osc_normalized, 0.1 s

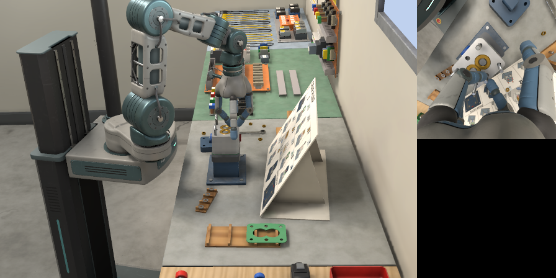R 370 121 975, 1 0 -100, 98 22 0, 4, tips 0 -11 157, 97 0 156, 0 12 157, -98 0 156. Base. Camera 767 -1436 1713, -27 86 -44, 96 27 -5

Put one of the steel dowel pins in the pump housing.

[0.000, 0.000, 0.000, 0.000, 0.000, 0.000, 1.00, 0.000, 0.000, 0.000, 0.000, 0.000, 0.000, 0.000, 0.000, 0.000, 0.000, 0.000, 0.000, 0.000, 0.000, 0.000]
